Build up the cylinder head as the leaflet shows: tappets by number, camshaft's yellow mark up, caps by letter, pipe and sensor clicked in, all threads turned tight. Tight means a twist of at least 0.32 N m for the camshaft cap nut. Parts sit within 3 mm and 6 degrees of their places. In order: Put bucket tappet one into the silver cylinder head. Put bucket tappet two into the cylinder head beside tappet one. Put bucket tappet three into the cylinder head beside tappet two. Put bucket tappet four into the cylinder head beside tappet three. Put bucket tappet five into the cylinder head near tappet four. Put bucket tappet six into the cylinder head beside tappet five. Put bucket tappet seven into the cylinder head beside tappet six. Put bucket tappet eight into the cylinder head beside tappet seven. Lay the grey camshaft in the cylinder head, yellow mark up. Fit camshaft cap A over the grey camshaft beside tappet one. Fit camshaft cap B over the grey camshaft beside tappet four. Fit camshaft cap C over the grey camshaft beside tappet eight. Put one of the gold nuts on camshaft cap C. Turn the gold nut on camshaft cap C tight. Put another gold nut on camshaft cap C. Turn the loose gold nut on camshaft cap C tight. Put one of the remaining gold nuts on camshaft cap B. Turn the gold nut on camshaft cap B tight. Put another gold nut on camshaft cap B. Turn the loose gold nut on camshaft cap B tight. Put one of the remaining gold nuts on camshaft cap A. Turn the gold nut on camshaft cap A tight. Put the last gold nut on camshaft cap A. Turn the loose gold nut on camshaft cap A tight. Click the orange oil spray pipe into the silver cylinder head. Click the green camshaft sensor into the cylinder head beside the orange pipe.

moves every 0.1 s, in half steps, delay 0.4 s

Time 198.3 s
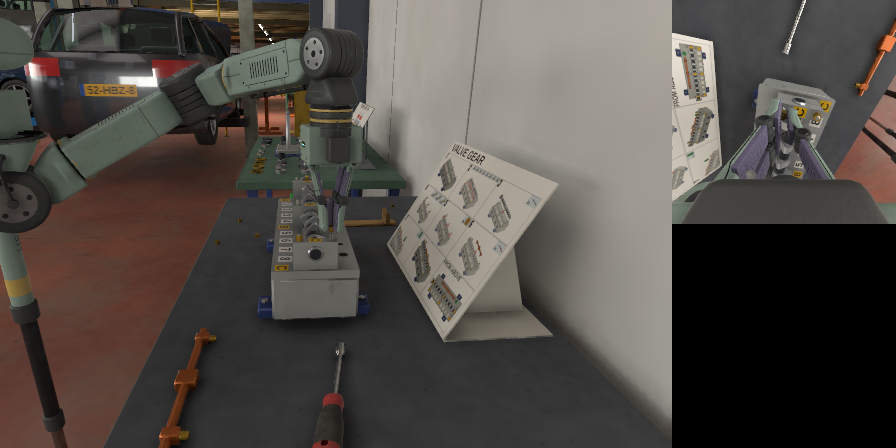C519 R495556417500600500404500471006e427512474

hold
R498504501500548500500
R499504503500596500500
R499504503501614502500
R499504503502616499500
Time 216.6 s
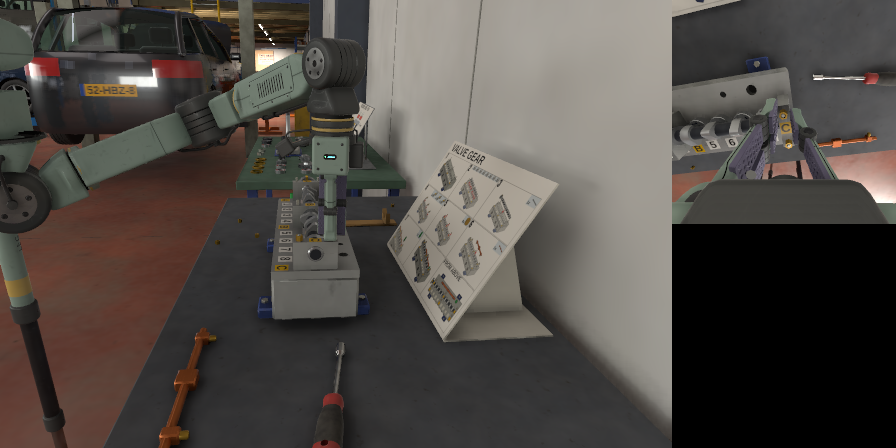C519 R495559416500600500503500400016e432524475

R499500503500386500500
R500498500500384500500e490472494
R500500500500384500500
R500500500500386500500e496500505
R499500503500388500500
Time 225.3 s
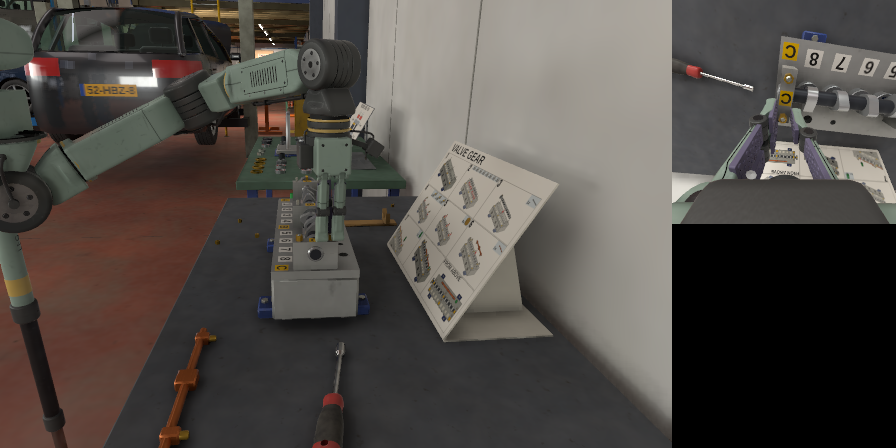C519 R494559416500600500468500595016e428515476

R500500500
R500500500500500500484
hold
hold
hold
hold
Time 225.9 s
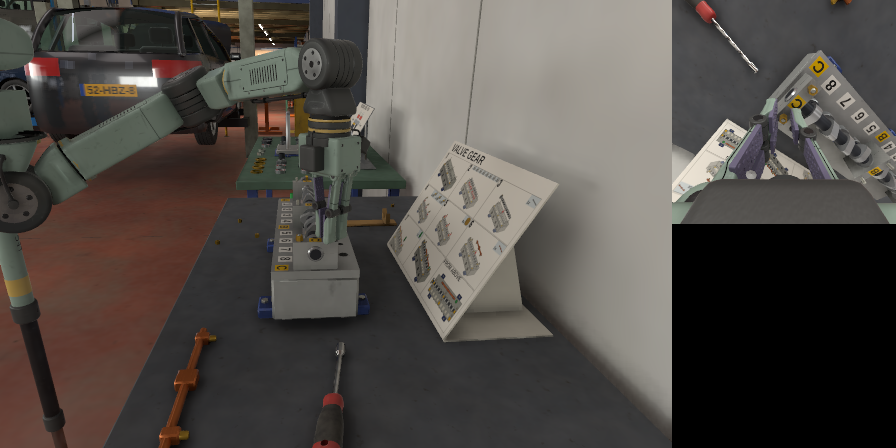C519 R494559416500600500427500569016e427513474

hold
hold
hold
R498500501500508500500
R496500502500548500500
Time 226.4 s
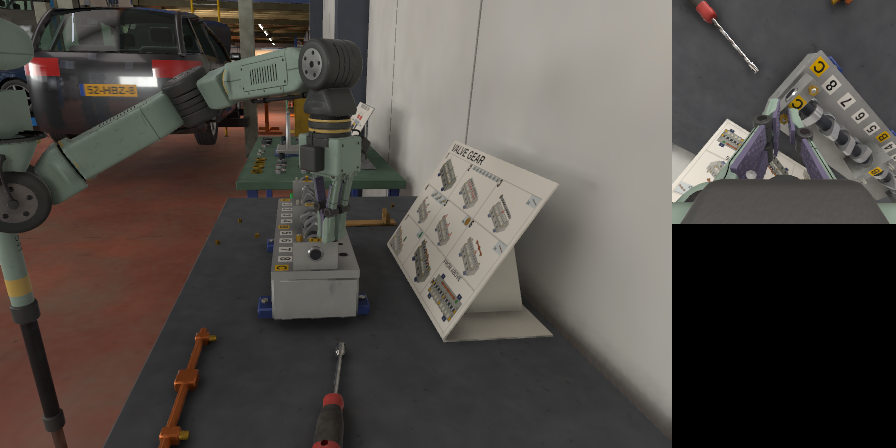C519 R494559415500600500427500569010e427513474

R496500505500592500500
R497500506500610500500
R497500508500614500500
R499500507500614500500
R501500506501614502500
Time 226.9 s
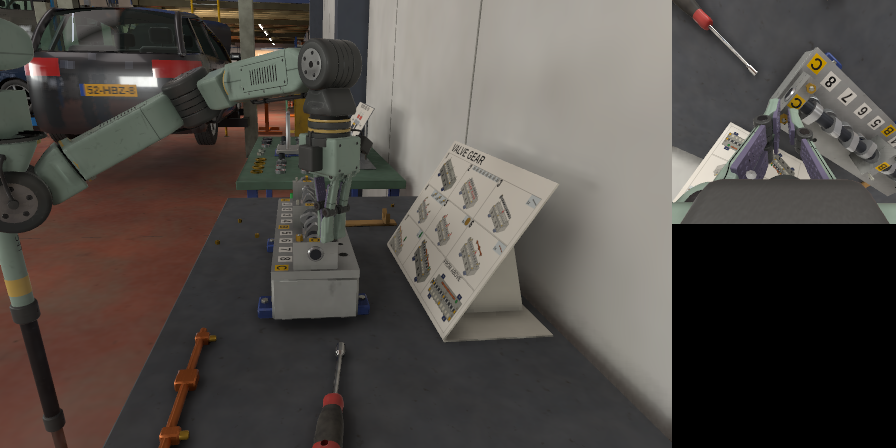C519 R494559416500600500439500579009e427514475

R501500506501614502500
R503500505500614500500
R505500504500614500500
R505500504500614500500
R505500502502614499500
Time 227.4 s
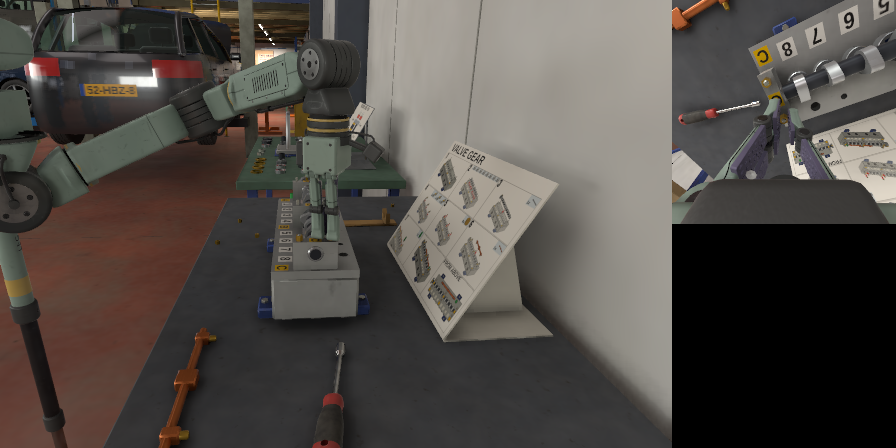C519 R494559417500600500540500592009e429520477

R505500502502614499500e506506495
R504500500500616500500e503496494
R505500497500616500500
R504500498500614500500
R503500496500614500500e502498495
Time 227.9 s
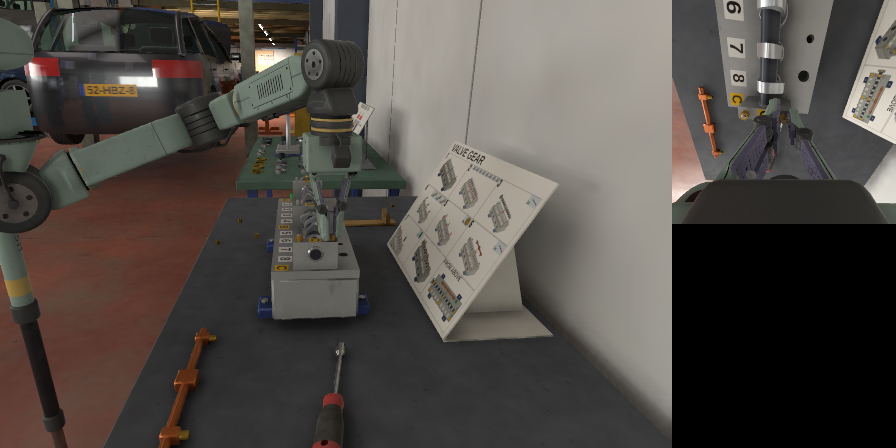C519 R495559418500600500600500508009e431525477

R502500495500616500500e499490494
R502500495500614500500
R499500494500616500500
R497500495500608500500
R498500496500568500500
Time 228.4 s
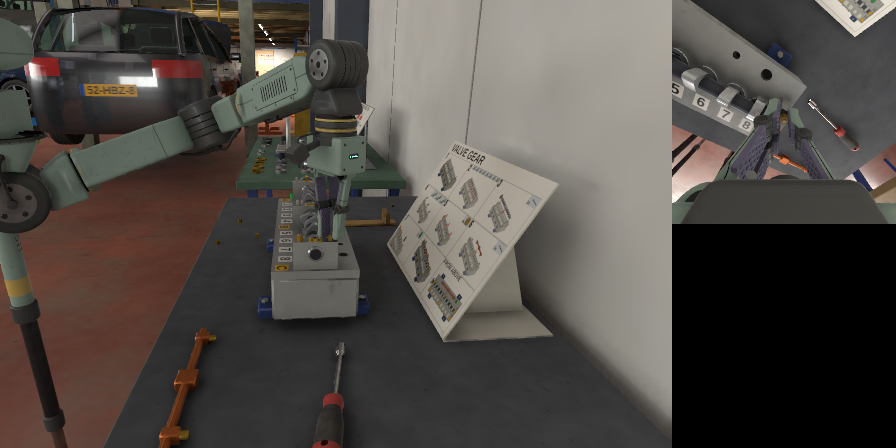C519 R497559417500600500553500415009e432526475

hold
R498500501500508500500
hold
R498500501500504500510
hold
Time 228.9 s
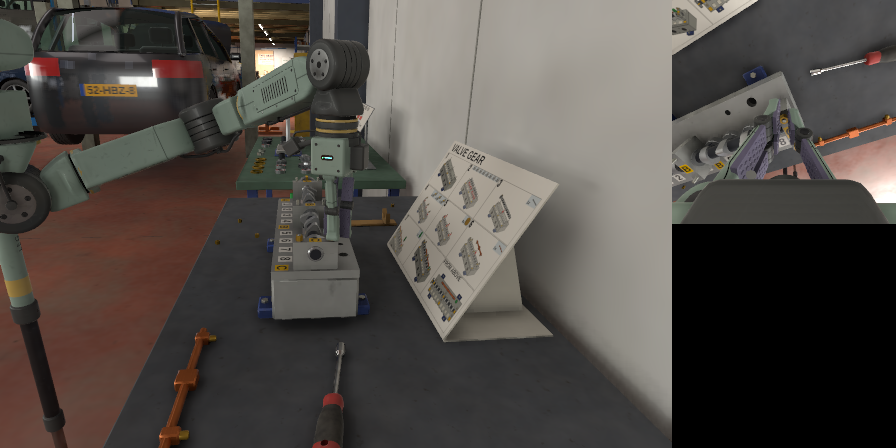C519 R497559416500600500466500406009e434527474

hold
hold
hold
hold
hold
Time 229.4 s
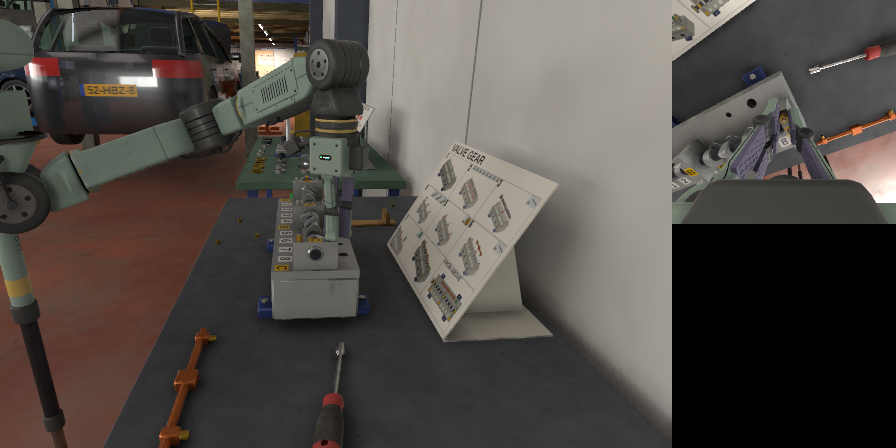C519 R497559416500600500463500407014e433527474

hold
R501500497
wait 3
R493476508500492500500
R484458522500480500500
R462470549500456500500
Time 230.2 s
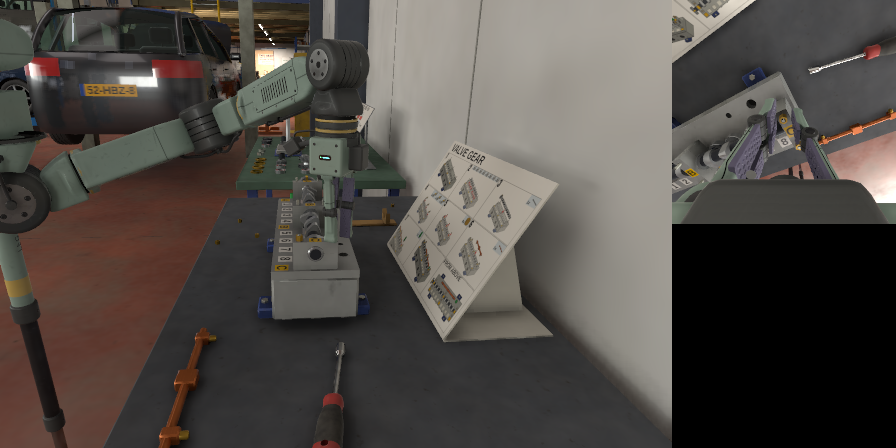C519 R497559416500600500462500407019e434527474

R442496575500432500500
R433510587500420500500
R431514588501416502500
R429516589499414503500
R430518591498414501500
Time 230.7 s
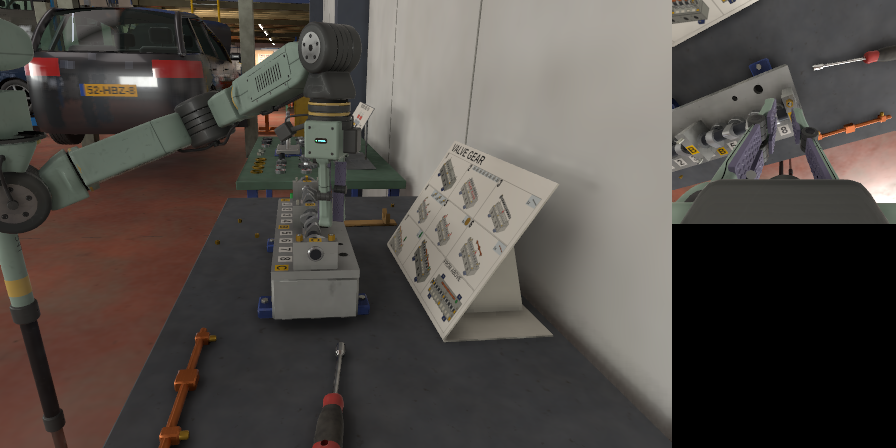C519 R492554421500600500479500402019e430524479

R429518589499416503500
R429518589499416503500e400488564
R431516588501418502500
R431516588501418502500
R431518588498418501500
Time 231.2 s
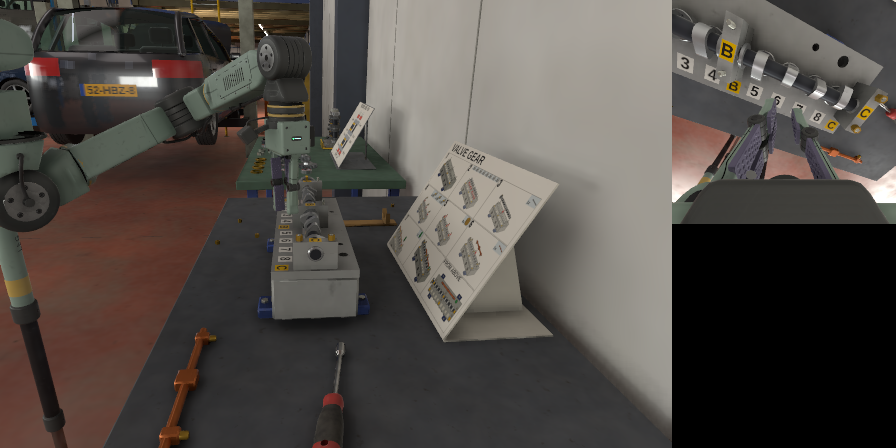C519 R474557445501600500555499416019e409523503

R429518589498416501500
R431516588499418503500
R432516585501418502500
R431520588501416502500
R433522587500420500500
